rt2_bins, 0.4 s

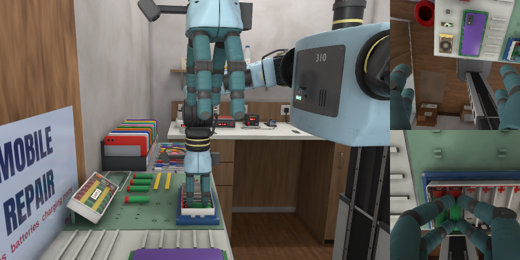R 380 -24 41, -1 -1 -100, -9 -100 1, 2, tips 19 -8 130, 19 11 129, -19 9 130, -19 -7 129. L 401 251 314, 0 0 -100, 0 -100 0, 112, tips 19 66 131, 19 -66 131, -19 -66 131, -19 66 131. Base. Camera 467 617 351, -12 -97 -20, -99 12 1

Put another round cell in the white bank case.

0 140 122 143 129 127 130 227 128 120 129 128 135 129 128 138 131 128 117 131 128 128 128 128 128 128 0 128 128 128 128 128 128 128 128 128 128 128 128 128 128 128
